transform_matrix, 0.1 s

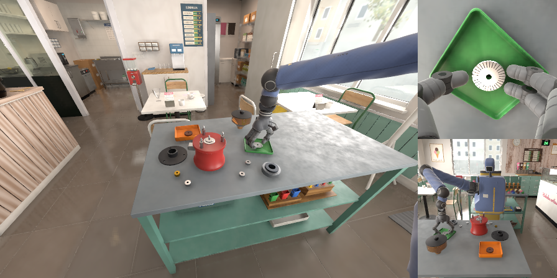R 744 -373 857, 0 0 -100, -33 94 0, 56, tips 0 -40 164, 15 38 166, -15 38 166. Camera 143 -17 1335, 82 -10 -57, -12 -99 0
matrix: -0.945 -0.328 0.000 0.744 -0.328 0.945 -0.005 -0.373 0.002 -0.004 -1.000 0.857; gripper: 0.056; thumb: 0.000 -0.040 0.164; index: 0.015 0.038 0.166; middle: -0.015 0.038 0.166

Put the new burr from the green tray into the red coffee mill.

matrix: -0.945 -0.328 -0.001 0.744 -0.328 0.945 -0.005 -0.374 0.002 -0.004 -1.000 0.852
